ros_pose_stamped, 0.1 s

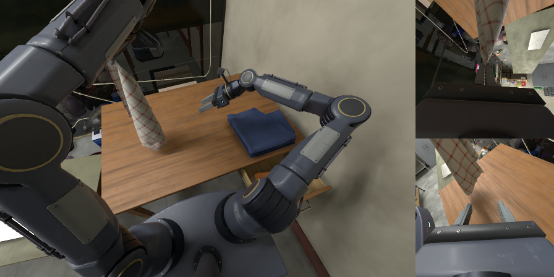R 520 -147 1004, 23 79 -57, 87 -43 -25, 60. L 546 120 1251, 41 54 -73, -83 56 -5, 2. Base. Head -17 57. Camera 40 -22 1505, 51 -16 -84, -30 -96 0
right_pose: {position: {x: 0.5203, y: -0.1473, z: 1.0042}, orientation: {x: -0.780, y: -0.418, z: -0.324, w: 0.334}}
right_gripper: {position: 0.0597}
left_pose: {position: {x: 0.5460, y: 0.1195, z: 1.2505}, orientation: {x: -0.445, y: 0.817, z: 0.150, w: 0.334}}
left_gripper: {position: 0.0019}
base: {forward: 0.0000, left: 0.0000, turn_left: 0.000}
head: {pan: -0.300, tilt: 1.001}

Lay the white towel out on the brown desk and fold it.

right_pose: {position: {x: 0.5130, y: -0.1425, z: 0.9984}, orientation: {x: -0.769, y: -0.439, z: -0.349, w: 0.308}}
left_pose: {position: {x: 0.5436, y: 0.1224, z: 1.2636}, orientation: {x: -0.419, y: 0.821, z: 0.150, w: 0.357}}
left_gripper: {position: 0.0000}
base: {forward: -0.0001, left: 0.0000, turn_left: 0.000}
